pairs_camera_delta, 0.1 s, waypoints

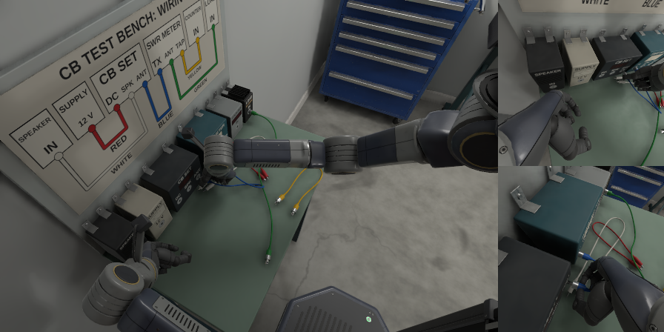R -128 51 854, -48 65 59, 45 -39 80, 1, tips 18 35 106, 19 57 108, 7 45 62, -10 42 56, -22 42 51. L -154 201 665, 65 16 74, 74 10 -67, 11, tips 17 -28 106, 18 -66 108, 6 -43 74, -10 -40 66, -21 -39 60. Base. Camera 1602, -1 -60 -80

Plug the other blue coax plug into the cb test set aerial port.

R: position x=-3 y=-2 z=+1 rotation rx=+0.4 ry=+0.2 rz=-0.5 grip=-1 thumb thumb_x=+3 thumb_y=+22 thumb_z=-15 index index_x=+5 index_y=-21 index_z=-15 middle middle_x=+0 middle_y=-1 middle_z=+0 ring ring_x=+0 ring_y=+0 ring_z=+0 little little_x=+1 little_y=-2 little_z=+1 | L: position x=+0 y=+0 z=-1 grip=+1 thumb thumb_x=+0 thumb_y=+1 thumb_z=+0 index index_x=-1 index_y=+0 index_z=+0 middle middle_x=+0 middle_y=+0 middle_z=+1 ring ring_x=+0 ring_y=+1 ring_z=+0 little little_x=+0 little_y=+0 little_z=-1 | base forward=+0 left=+0 turn_left=+0.0
